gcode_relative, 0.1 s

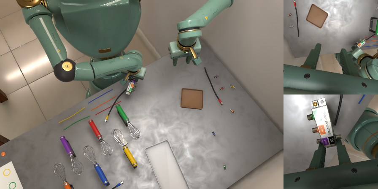R 266 118 103, -11 0 -99, -49 -87 6, 25. L 367 304 372, 0 0 -100, 0 -100 0, 44. Base. Camera 896 43 1337, -40 7 -92, 19 98 0

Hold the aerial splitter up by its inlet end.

T1 G91 G1 X-4.0 Y-10.1 Z7.7 A-1.1 B6.7 C-4.3 S0.0
